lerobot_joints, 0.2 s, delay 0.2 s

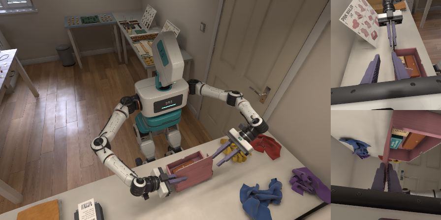R joints 84 47 -82 71 -33 68 -78, 562 -114 170, 2 91 -42, -100 2 -1, 10. L joints 102 26 -84 53 -42 78 -60, 598 37 285, 1 -80 -60, -100 -1 -1, 34. Torso joints 271. Base. Camera 895 -398 1054, -65 32 -69, 43 90 2
{"right_j1.pos": 83.6, "right_j2.pos": 46.7, "right_j3.pos": -82.3, "right_j4.pos": 71.3, "right_j5.pos": -32.6, "right_j6.pos": 67.6, "right_j7.pos": -78.2, "right_grip.pos": 8, "left_j1.pos": 102.0, "left_j2.pos": 26.1, "left_j3.pos": -83.6, "left_j4.pos": 52.9, "left_j5.pos": -42.3, "left_j6.pos": 78.2, "left_j7.pos": -60.4, "left_grip.pos": 26, "t1.pos": 270.7, "forward.pos": 0.0, "left.pos": 0.0, "turn_left.pos": 0.0}

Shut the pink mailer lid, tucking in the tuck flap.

{"right_j1.pos": 83.7, "right_j2.pos": 46.8, "right_j3.pos": -82.5, "right_j4.pos": 71.5, "right_j5.pos": -32.9, "right_j6.pos": 67.4, "right_j7.pos": -77.8, "right_grip.pos": 0, "left_j1.pos": 102.1, "left_j2.pos": 26.3, "left_j3.pos": -83.7, "left_j4.pos": 53.3, "left_j5.pos": -42.4, "left_j6.pos": 77.8, "left_j7.pos": -59.9, "left_grip.pos": 14, "t1.pos": 271.1, "forward.pos": 0.0, "left.pos": 0.2, "turn_left.pos": 0.0}
